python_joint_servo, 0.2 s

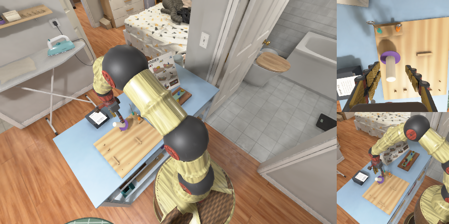R joints -4 19 33 87 -2 41 95, 612 36 169, 0 -2 -100, -100 -2 0, 66. Torso joints 347. Base. Camera 32 143 966, 41 -39 -83, -68 -73 0
arm.servo_j([-0.071, 0.330, 0.578, 1.517, -0.036, 0.716, 1.650])
arm.gripper.move(0.066)
torso.move(0.347)
base.move(0.000, 0.000, 0.000)

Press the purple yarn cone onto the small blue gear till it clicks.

arm.servo_j([-0.102, 0.352, 0.569, 1.491, -0.023, 0.724, 1.672])
